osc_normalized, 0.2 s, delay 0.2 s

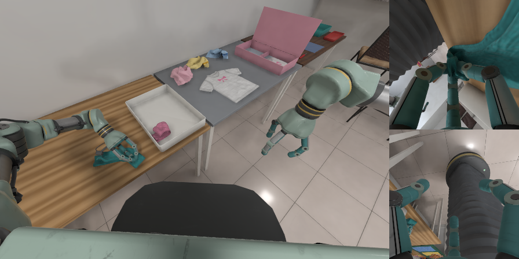R 377 -258 1000, -10 14 -98, -99 -6 10, 89, tips 0 -53 147, 46 26 146, -46 26 147. L 398 297 820, -41 -66 -63, 33 54 -78, 2, tips 0 12 145, 6 -6 146, -5 -6 145. Base. Head 3 52. Camera 101 4 1425, 62 3 -79, 5 -100 0

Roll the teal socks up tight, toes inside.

[0.000, 0.000, 0.000, 0.000, 0.000, 0.000, -0.27, 0.000, 0.000, 0.000, 0.000, 0.000, 0.000, 0.000, 0.000, 0.000, 0.000, 0.000, 0.000, 0.000, 0.000, 0.000, 1.00, 0.000, 0.020, 0.013, 0.000, 0.000, 0.000, 0.000, 0.000, 0.000, 0.000, 0.000, 0.000, 0.000, 0.000]
